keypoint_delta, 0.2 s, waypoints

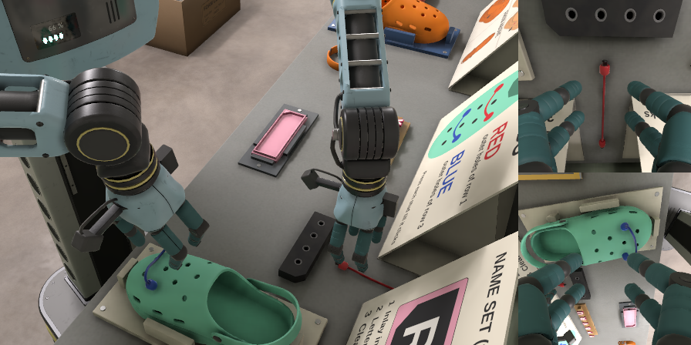R -115 514 418, 11 98 16, -82 0 57, 44, tips 19 -30 131, 19 30 131, -19 30 131, -19 -30 131. L 154 649 512, 7 100 -3, 47 -1 88, 45, tips 19 30 131, 19 -31 131, -19 -30 131, -19 30 131. Base. Camera 718, 0 69 72, 100 0 0

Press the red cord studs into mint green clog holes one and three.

R500500500504500497497500502t500500500i500500500m500501501r500500500 L500502500497500494503500506t500495500i500505500m500505500r500495500 B500500500
